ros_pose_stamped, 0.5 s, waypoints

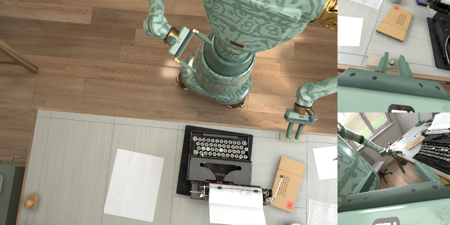R 275 -112 283, 12 96 -26, 95 -19 -27, 110. L 373 390 43, 78 20 -59, 25 -97 0, 29. Base. Camera 709 -72 1384, -16 -7 -98, -38 92 0
right_pose: {position: {x: 0.2751, y: -0.1120, z: 0.2826}, orientation: {x: -0.661, y: -0.438, z: -0.395, w: 0.464}}
right_gripper: {position: 0.1100}
left_pose: {position: {x: 0.3725, y: 0.3896, z: 0.0427}, orientation: {x: -0.884, y: -0.113, z: -0.451, w: 0.055}}
left_gripper: {position: 0.0291}
base: {forward: 0.0000, left: 0.0000, turn_left: 0.000}

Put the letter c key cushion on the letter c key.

right_pose: {position: {x: 0.2754, y: -0.1121, z: 0.2824}, orientation: {x: -0.661, y: -0.438, z: -0.396, w: 0.463}}
left_pose: {position: {x: 0.3724, y: 0.3895, z: 0.0295}, orientation: {x: -0.885, y: -0.117, z: -0.447, w: 0.054}}
left_gripper: {position: 0.0219}
